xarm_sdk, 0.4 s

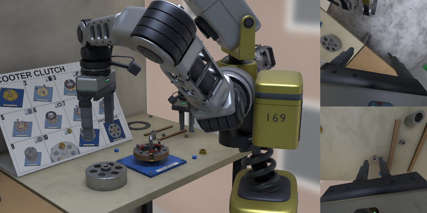R 279 -507 42, 0 0 -100, 96 -26 0, 29. L 319 248 297, 0 0 -100, 0 100 0, 110. Base. Camera -77 1138 618, 26 -92 -28, -96 -27 -1
right.set_servo_cartesian([278.7, -507.4, 41.9, -180.0, 0.1, 74.6])
right.set_gripper_position(224)
left.set_servo_cartesian([318.6, 247.7, 296.6, -180.0, 0.0, 180.0])
left.set_gripper_position(850)
base.move(0.0, 0.0, 0.0)

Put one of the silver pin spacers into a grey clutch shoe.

right.set_servo_cartesian([281.7, -506.5, 16.6, -180.3, 0.3, 75.0])
left.set_servo_cartesian([318.7, 247.7, 296.5, -180.0, 0.0, 180.0])
base.move(-0.2, 0.0, 0.0)
